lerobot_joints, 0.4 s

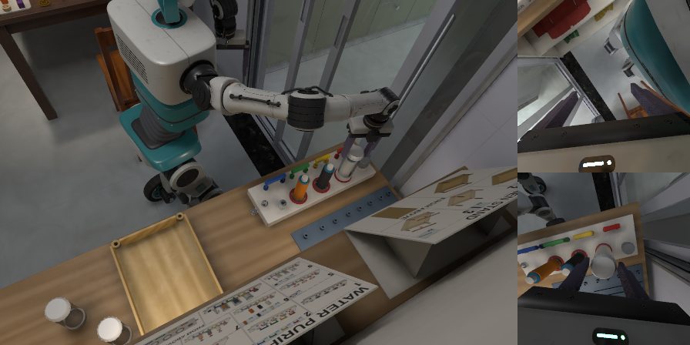R joints -25 120 1 82 -58 70 115, 414 -558 183, 0 1 -100, 85 -53 0, 68. L joints 145 -2 -112 118 -41 53 -31, 242 -39 228, 0 0 -100, -84 54 -1, 128. Torso joints 380. Base. Camera -350 -848 1164, 39 36 -85, 78 -62 9
{"right_j1.pos": -25.0, "right_j2.pos": 119.6, "right_j3.pos": 1.1, "right_j4.pos": 82.3, "right_j5.pos": -57.5, "right_j6.pos": 70.0, "right_j7.pos": 115.4, "right_grip.pos": 53, "left_j1.pos": 144.9, "left_j2.pos": -2.0, "left_j3.pos": -111.7, "left_j4.pos": 118.1, "left_j5.pos": -41.0, "left_j6.pos": 53.2, "left_j7.pos": -30.7, "left_grip.pos": 100, "t1.pos": 380.2, "forward.pos": 0.0, "left.pos": 0.0, "turn_left.pos": 0.0}

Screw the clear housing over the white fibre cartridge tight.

{"right_j1.pos": -26.3, "right_j2.pos": 115.5, "right_j3.pos": 7.2, "right_j4.pos": 82.0, "right_j5.pos": -63.2, "right_j6.pos": 74.2, "right_j7.pos": 67.9, "right_grip.pos": 53, "left_j1.pos": 144.9, "left_j2.pos": -2.0, "left_j3.pos": -111.7, "left_j4.pos": 118.1, "left_j5.pos": -41.0, "left_j6.pos": 53.2, "left_j7.pos": -30.7, "left_grip.pos": 100, "t1.pos": 380.1, "forward.pos": -0.1, "left.pos": 0.0, "turn_left.pos": 0.0}
